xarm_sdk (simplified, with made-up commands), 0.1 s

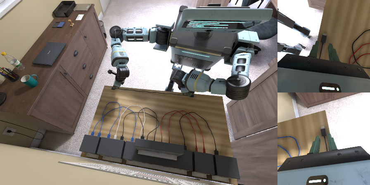R 432 -523 54, 10 -49 -87, -98 -22 1, 25. L 305 47 55, -11 49 -86, 97 23 1, 31. Base. Camera 876 -57 932, -44 -25 -86, -37 93 -8
right.set_servo_cartesian([432.2, -522.8, 54.1, 179.6, -29.9, -77.3])
right.set_gripper_position(197)
left.set_servo_cartesian([304.9, 46.9, 55.0, 179.6, -30.3, 103.8])
left.set_gripper_position(238)
base.move(0.0, 0.0, 0.0)

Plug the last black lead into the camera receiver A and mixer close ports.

right.set_servo_cartesian([434.1, -530.6, 47.1, 179.7, -30.0, -77.3])
right.set_gripper_position(191)
left.set_servo_cartesian([302.3, 56.0, 46.0, 179.6, -30.3, 103.8])
base.move(0.0, -0.2, 0.0)
